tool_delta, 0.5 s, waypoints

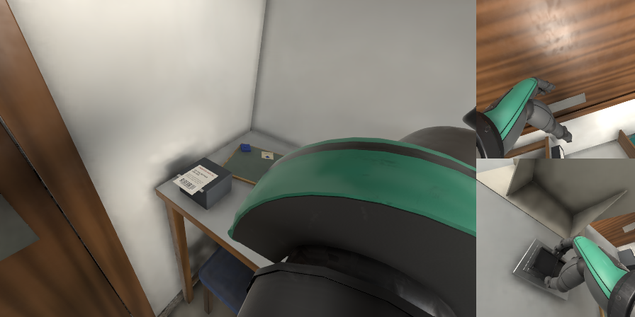R 521 415 336, 0 100 1, -66 0 -75, 49, tips 15 15 124, 24 79 125, 7 79 125, -10 43 56, -22 41 51. L -376 248 -126, 28 -36 89, 94 -8 -32, 96, tips 15 12 123, 21 -106 124, 4 -106 125, -13 -107 122, -28 -104 102. Base. Head -60 33. Camera 1351, 4 58 81, 100 -8 0

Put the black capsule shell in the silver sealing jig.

R501499499500500500503t500498500i500502500m500502500r500499500l500500500 L500500500 B500500500 E501500
